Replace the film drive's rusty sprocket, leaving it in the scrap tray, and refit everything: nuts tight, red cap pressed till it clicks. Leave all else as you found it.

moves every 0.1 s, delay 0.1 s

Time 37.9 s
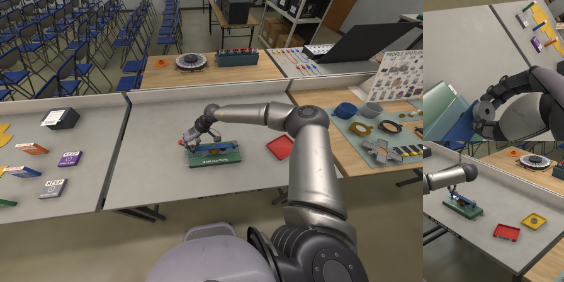C555 R477636340500600500403500476019t513523604i520554606m506555605r492534554e557566312 E492555

Rr500500498
Rr500500498
R498500499r500500498
hold
Rr500500498
Rt501512496i499493498m499496498
Rt501514496m499495498r500501498
Rt501516495i499492497m499494498r500501498
R499499500500493500500
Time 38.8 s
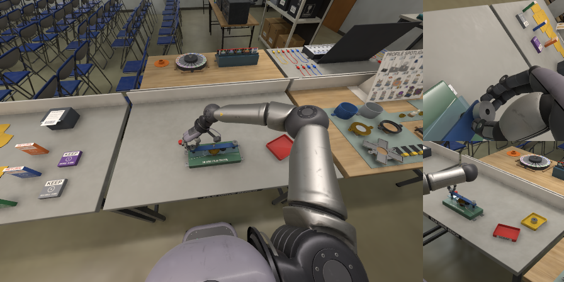C555 R476636340500600500403500476019t512523604i520554605m505555604r492534549e557566312 E492555

R499499500500472500500r500501499
R498499500500451500500
R498500499500436500500
R498500499500430500500
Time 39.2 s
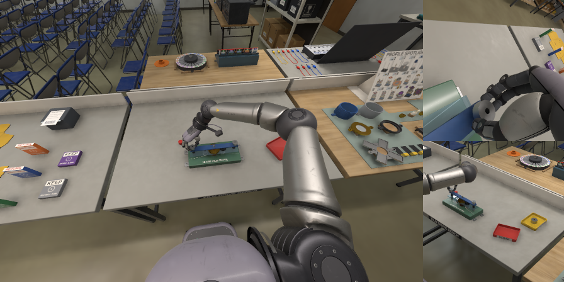C555 R476636340500600500416500446018t513524604i521554605m504554604r492535547e553569313 E492555

R499499499500427500500
R499499498500426500500
R499499498500426500500
R499499498500427499500
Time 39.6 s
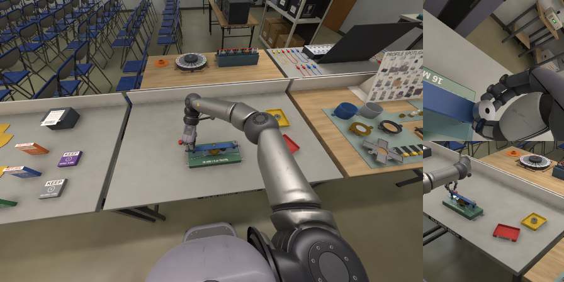C555 R476637340499600501482501402018t513524604i521554605m504554604r492535547e532575315 E492555

R499499499500427499500
R499499499500427499500
R499499499501427499500
R500499499501427499500
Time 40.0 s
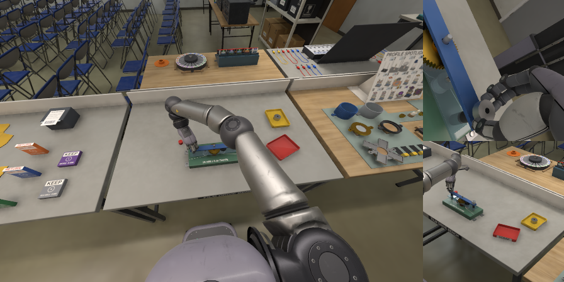C555 R476636340498600500560501420018t513524604i521554605m504554604r492535547e515575311 E492555

R500499499501426499500
R500499499501426499500
R500499499501426499500
R500499500501427499500
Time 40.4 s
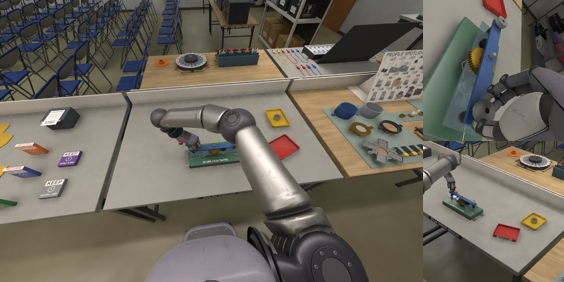C555 R476636340499600500599501490018t513524604i521555605m504554604r492535547e515568311 E492555

R500499500500427500500
R500499500500428500500
R500500500500428500500
R499500500500428500500
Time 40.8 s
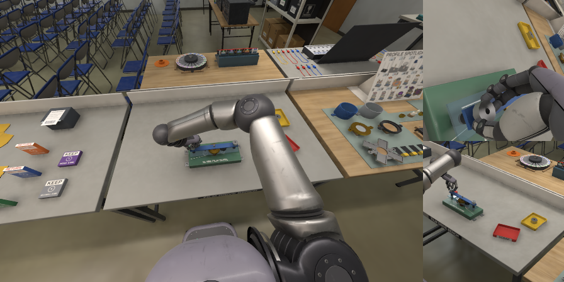C555 R476636340499600500575501566018t512524604i521554605m504554604r492535547e523558312 E492555

R499500500500427500500
R499500500501427500500
R499500499501427500500
R499499499501434500500t501510498i499494499m501497499
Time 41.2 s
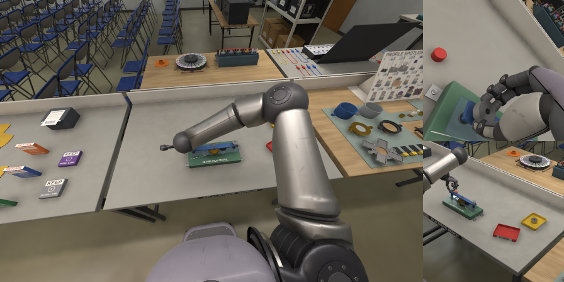C555 R476636340500600500503500600018t512524604i520554605m504554604r492535547e536551312 E492555

R499499499500455500500t500502500i500499500m500499500
Rt500499500i500501500m500501500
Rt500498500i500502500m499502500
Rt500497500i500503500m500504500
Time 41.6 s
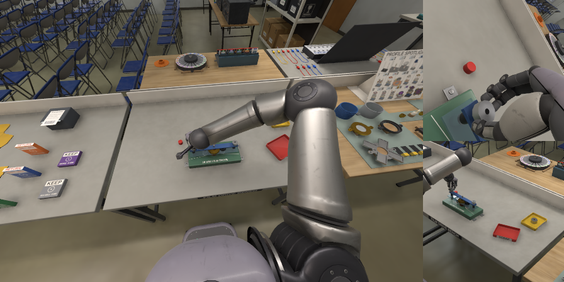C555 R476636340500600500455500589021t512522604i521555605m504555605r492535547e547548310 E492555

Rt500495500i500505500m500506500r500500501
R500500500t501495500i500505500m501506500r500499504
Ri499504500r500498505
Ri499503500r500498505
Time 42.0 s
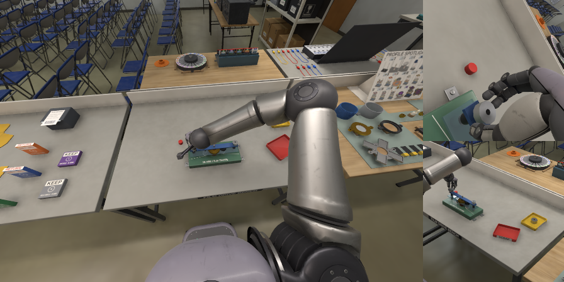C555 R476636340500600500454500589031t512517604i521560605m505561605r492535550e548548310 E492555

Rr500499504
R499499499500507500500r500500503
R499499500500527500500
R499499500500548500500e470508506
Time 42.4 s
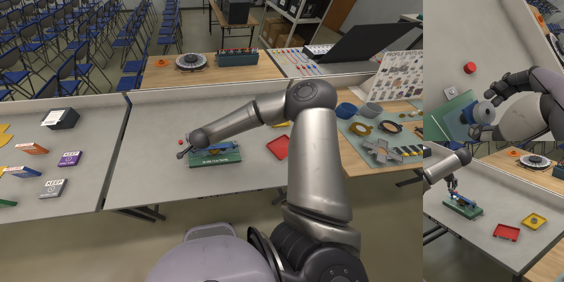C555 R476636340499600500458500591034t512516604i520563605m505562605r492533555e547548310 E492555

R499499499500563500500
R499499499501570499500
R499499498501572499500
R499499498501572499500
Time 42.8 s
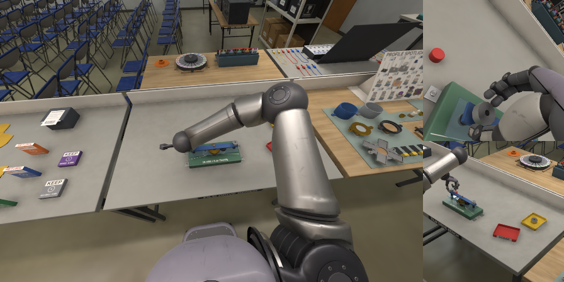C555 R476637340499600500526501597034t512516604i520563605m505562605r492534555e536551311 E492555

R500499498500572499500
R500499498500572500500
R500499498500572500500
R500499498500572500500
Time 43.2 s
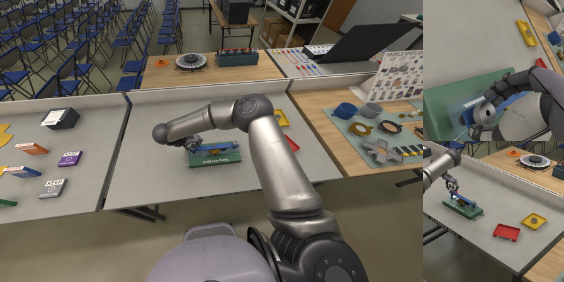C555 R477636340499600500588501547034t512516604i520563605m505562605r492534555e522558312 E492555

R500499498500572499500
R500499498500572500500e480526497
R500499499500572500500
R500499499500572500500
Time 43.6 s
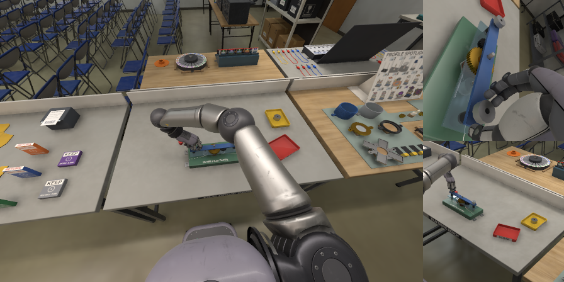C555 R477636340500600500595500468034t512516604i520563605m505562605r492534555e514567311 E492555

R500499500500572500500
R500499500500572500500
R501499500500573500500
R501499500500573500500
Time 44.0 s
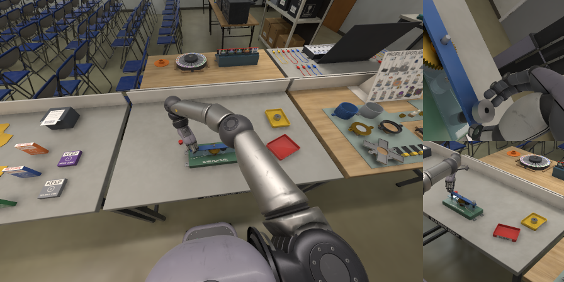C555 R476636340500600501541501409034t512516604i520563605m505562605r492534555e515573311 E492555

R501499499499573500500
R500498499499573500500
R500498499499573501500
R500498499500573501500t500505500i500496500m500496500
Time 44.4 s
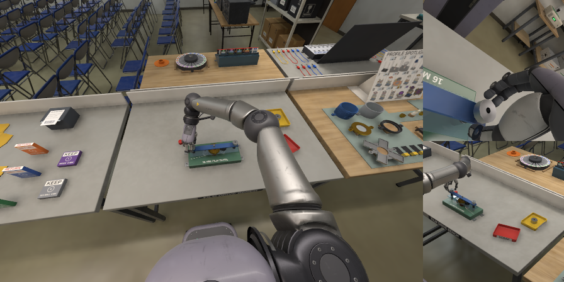C555 R477636340501600501461501408034t512516604i520563605m505562605r492534555e532573314 E492555

R500498498500573501500
R499497498500566501500i500495500
R499498497500546502500t500504500i500495500m500496500
R499498498500525502500i500496500m500496500
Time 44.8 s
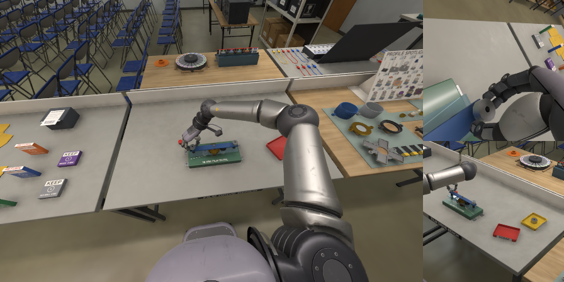C555 R476636340501600501407501462025t512521604i520558605m505559605r492534555e552566313 E492555

Rt500503500i500495500
R499500499500503500500t500499500i500497500m500496500
R499500499t500502500i500499500m501500500
Rt501509498i499496499m500497499r500500499
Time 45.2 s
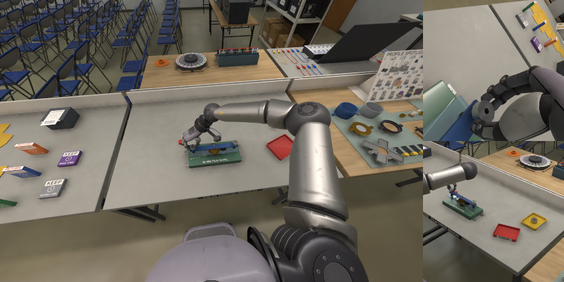C555 R476636340500600500403500476022t512521604i520555606m505555605r492534555e556563312 E492555

Rt502516496i499494498m500495498r500500497
R500499499500499500500t502517495i499492497m499493497
R499499499500483500500t502517495i499491497m499492497
R499499499500461499500r500500498
R499499499500442499500t501516495r500500498
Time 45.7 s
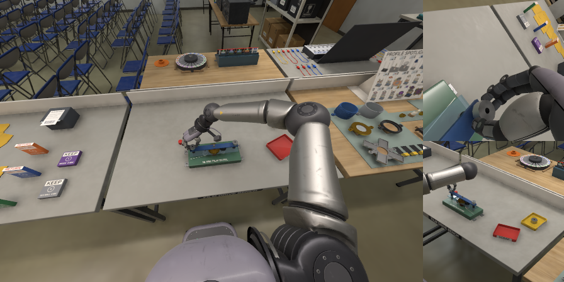C555 R477636340500600501404500472018t513524604i520555605m505555605r492534552e555564312 E492555

R499499499500432500500r500500498
R499498499499428500500
R499498499499427500500r500500498
R499498499499426500500
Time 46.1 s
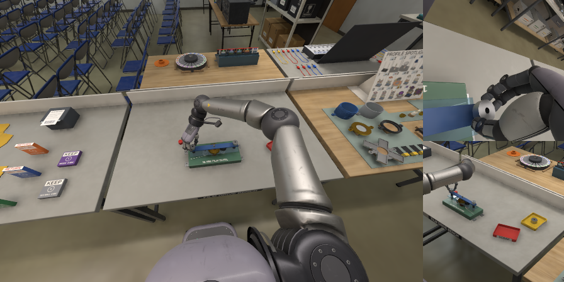C555 R477636340500600501444501417018t513524604i520555605m504555605r492534550e540571315 E492555

R500498498499427500500
R500498498500427499500t500516495r500501499
R500497498500427499500
R500497499500427499500
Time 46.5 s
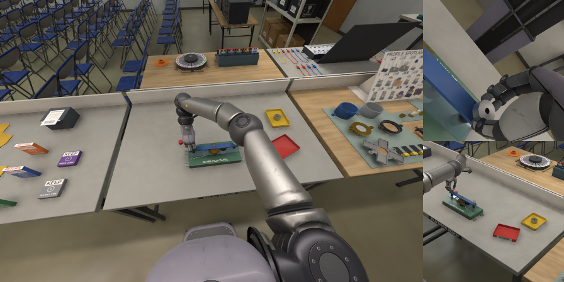C555 R477636340499600500523501403018t513524604i520555605m504554605r492534549e520574312 E492555

R500497499500427499500
R500497499501427499500r500501499
R500497499501427499500
R501497499500427499500
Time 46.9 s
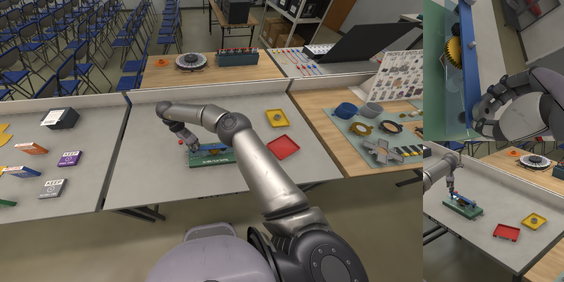C555 R477636340499600500587501451018t513524604i520555605m504555605r492535548e513570310 E492555

R501497499500427499500
R501497499500427499500
R501497499500427500500
R501497499500427500500
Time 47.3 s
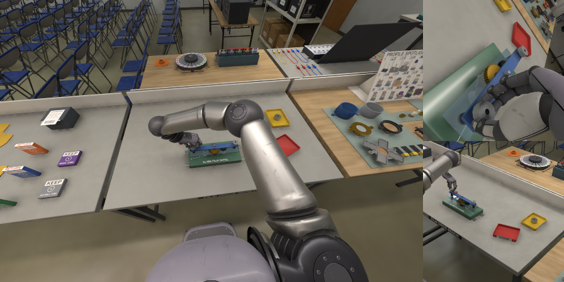C555 R477636340500600501595500531018t513524604i520554605m504555605r492536547e519560311 E492555

R501497499500427500500
R501497500500428499500
R500496500500428499500
R500496500500428500500
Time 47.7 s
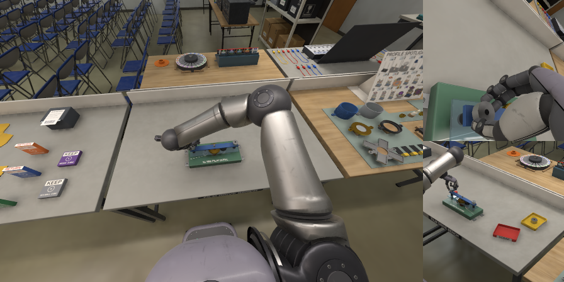C555 R477635340500600500542500591018t513523604i520553605m504554605r492536547e531551311 E492555

R500496500500428500500
R501496500501444500500
R501496500501466501500t499517494m501493497r500501500
hold
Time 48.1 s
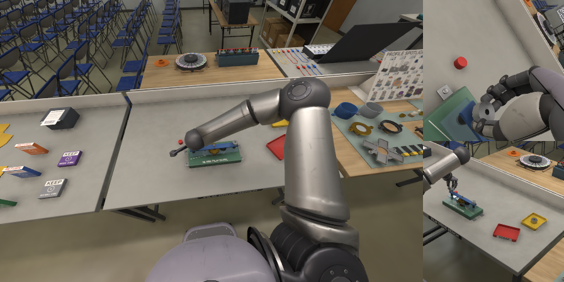C555 R476635340500600500466500594018t513523604i520553605m504554605r492536547e545547309 E492555

hold
R500500500500499500500
hold
R500498500t502516495
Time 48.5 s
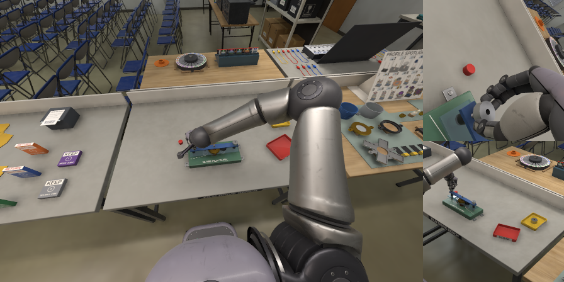C555 R477635340500600501454499589018t511524604i520553605m506555605r492536547e548546309 E492555

R500493500
R500486500
R499479500
R499476505500501500500
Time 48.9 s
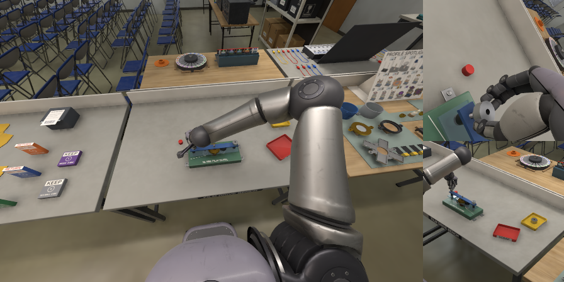C555 R477633340500600501454499589018t511524604i520553605m506555605r492536547e548545308 E492555

R500480522500505500500t503516495e499492497
R501486541500509500500e494500502
R502493555500511500500
R502501560500512500500
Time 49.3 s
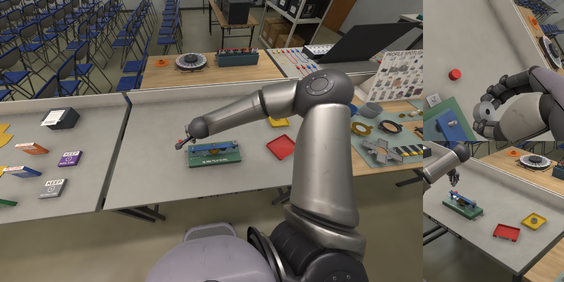C555 R477627346500600501458499591018t511524604i520553605m506555605r492536547e548542307 E492555

R502512559500513500500
R501525553500513500500
R501539543500513500500
R501550532501513500500t504516495
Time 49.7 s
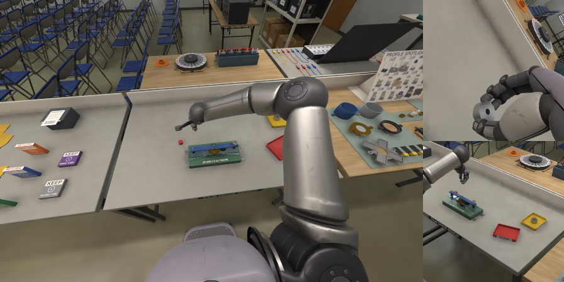C555 R478630365500600500471500596018t511524604i520553605m506555605r492536547e542548310 E492555

R500557520501513500500
R500557512501512500500
R499551506501511500500
R499540502501508500500
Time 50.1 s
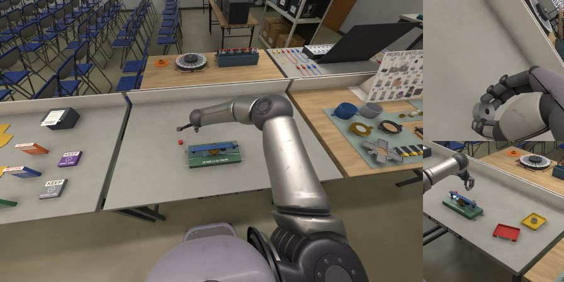C555 R478647374500600500485500599018t513524604i520554605m506555605r492536547e533562314 E492555

R500525500501505500500
R500512499t501511497i499495499m500495498
Rt500503500i500499500m500499500
Rt500499500i500501500m500501500
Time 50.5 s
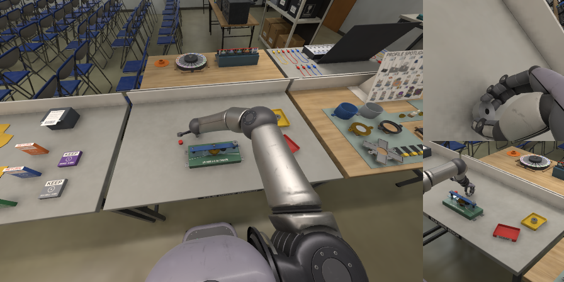C555 R478658375500600500492500600018t513524604i520554605m506555605r492536547e529569314 E492555

Rt500498500i500502500m500502500
Rt500497500i500504500m500504500
Rt500495500i500506500m500505500r500500501
Rm500505500r500499504
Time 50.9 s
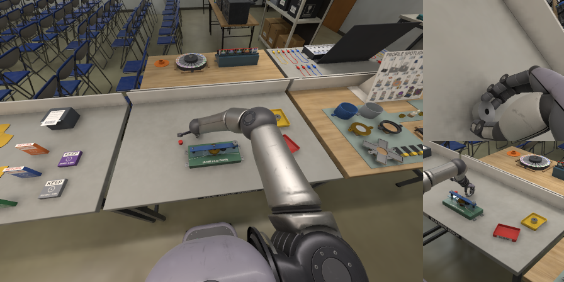C555 R478658375500600501492499600023t513521604i521556605m506557605r492536547e529570314 E492555

hold
Ri499502500r500499504
Rr500499504
Rr500499504
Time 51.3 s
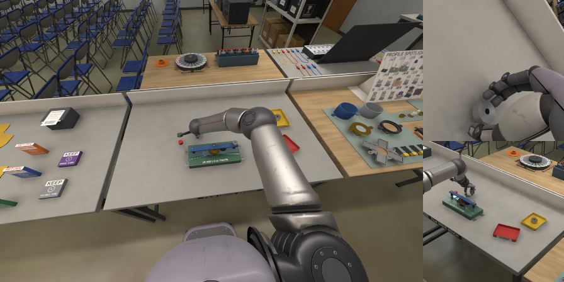C555 R478658375500600501492499600032t512517604i520561605m506562605r492535551e529570314 E492555

Rr500499503
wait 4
R500499499
hold
hold
R500490499i500501500m500501500
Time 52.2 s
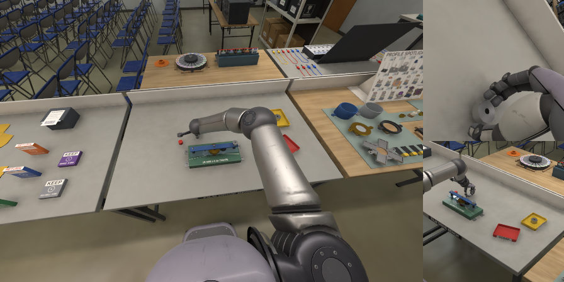C555 R478658375500600501492499600033t512517604i520562605m506562605r492534555e529570314 E492555

R500481499500503500500
R501465498500518500500
R504454497500536500500
R510445492500552500500
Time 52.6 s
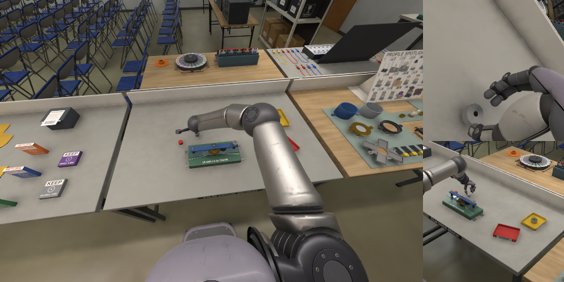C555 R478651375500600500502500600034t512517604i520563605m506563605r492534555e529566314 E492555

R518444487500560500500
R530452480500564500500
R541463473499565499500
R550478468499566499500
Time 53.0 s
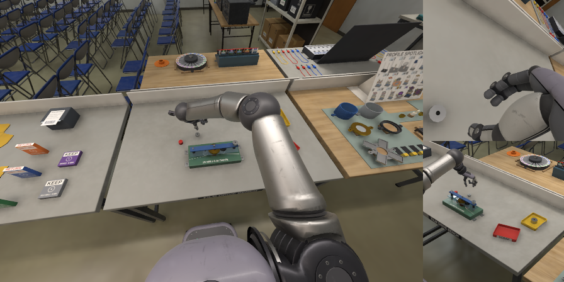C555 R485635371499600501563500578034t512517604i520563605m506563605r492534555e526557312 E492555

R555488466499566499500
R556495465500566499500
R557498465500566499500
R557499464499566499500
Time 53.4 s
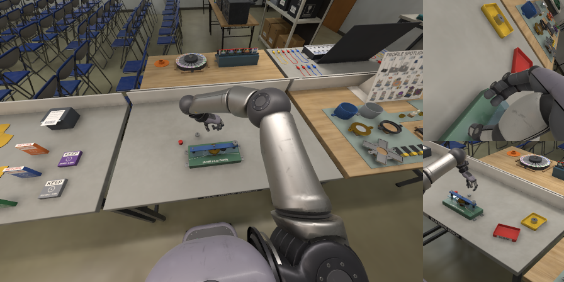C555 R502631361499600501599501515034t512517604i520563605m506563605r492534555e530554312 E492555

R557500464499565499500
R553502467499560499500
R545503472499555499500
R530504480499555500500
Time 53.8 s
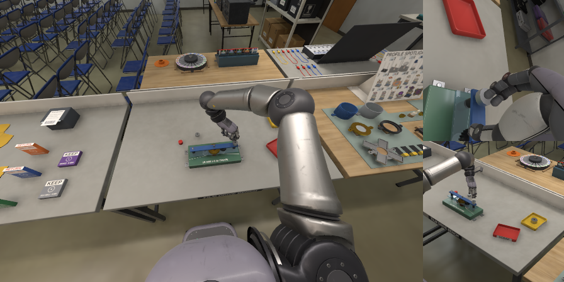C555 R520631350500600500585500447034t512517604i520563605m506563605r492534555e542555312 E492555

R515505489499557500500
R505505495500560500500
R501505498500561499500
R500504499500561499500
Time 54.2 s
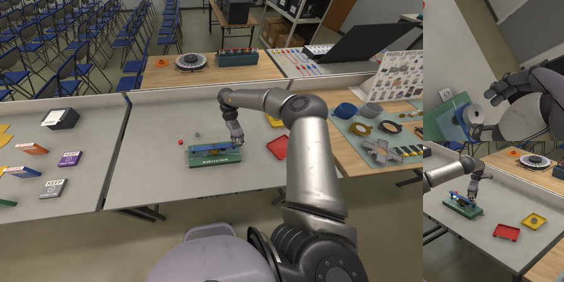C555 R526633346500600500535500407034t512517604i520563605m506563605r492534555e551558312 E492555

R500504499500561500500
R500504499500562500500
R499504499500562500500e542507485
R499504499499562500500e546507480
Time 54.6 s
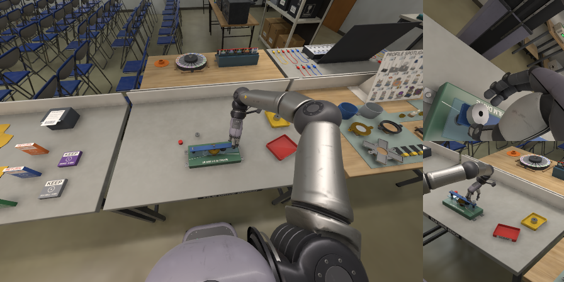C555 R526634346500600501467501406034t512517604i520563605m506563605r492534555e560561310 E492555

R499504499499561500500e549509475
R500503499500561500500
R499503499500558500500
R499501499500542501500
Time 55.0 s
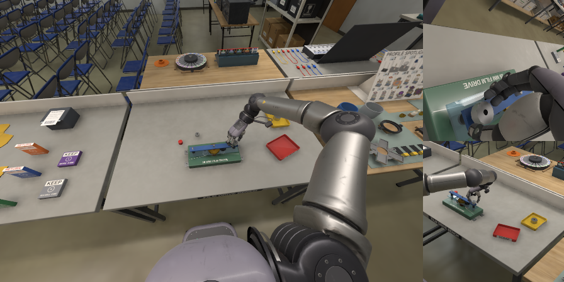C555 R526636346501600500414501448034t512517604i520563605m506563605r492534555e574563303 E492555

R498500499500524501500
hold
hold
hold
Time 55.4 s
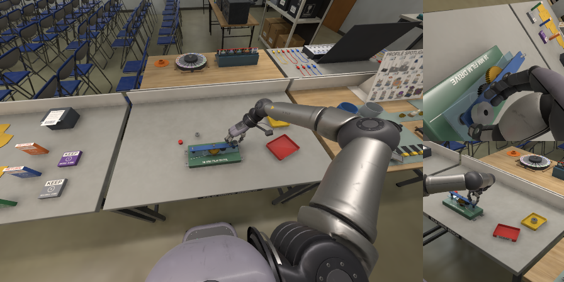C555 R526636346500600500403500475034t512517604i520563605m506563605r492534555e582562298 E492555

hold
R500500499
R501501499t500504500i500496500m500496500
R501501500500499500500t500505500i500495500
Rt500505500m500496500
Rt500504500i500495500m500496500
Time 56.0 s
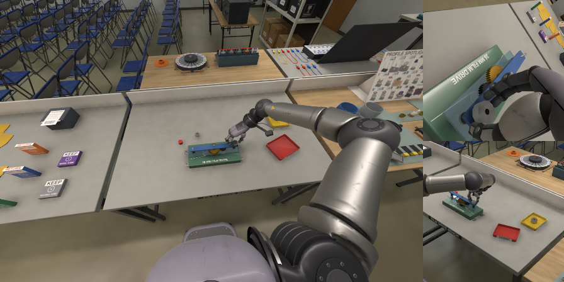C555 R526637346500600500403500475028t513519604i520560605m506560605r492534555e582562297 E492555

R499499499t500504500i500495500m500496500
Rt500504500i500495500m500496500
Rt500499500i500501500m500498500
Rt501508498i499496499m499497499r500500499
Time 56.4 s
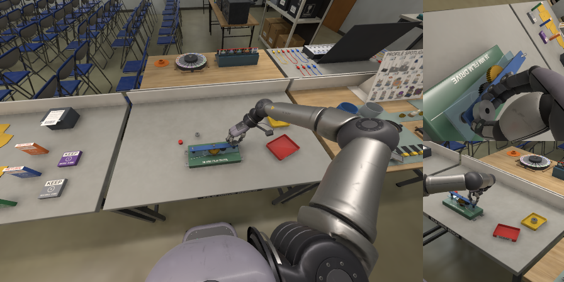C555 R526637346500600500403500474022t512522605i520557606m506556605r492534555e582562298 E492555

Rt502518494i499491497m499493497r500500497
Rt502522492i499488496m499491496
R499499499501496500500t502516495i499491497m500493497
R499499499501477500500t502516495i499490497m500492497r500500498
R499499499500455500500r500500498
